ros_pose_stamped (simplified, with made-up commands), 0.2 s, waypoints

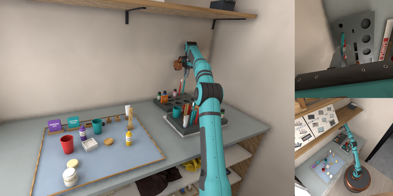R 882 -422 204, 0 0 -100, -100 -8 0, 13. Camera -88 405 557, 81 -41 -42, -43 -90 5
pose: {position: {x: 0.8815, y: -0.4216, z: 0.2036}, orientation: {x: -0.735, y: 0.678, z: 0.001, w: 0.000}}
gripper: {position: 0.0127}

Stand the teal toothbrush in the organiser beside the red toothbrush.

pose: {position: {x: 0.8834, y: -0.4228, z: 0.1993}, orientation: {x: -0.736, y: 0.677, z: 0.001, w: 0.001}}
gripper: {position: 0.0096}
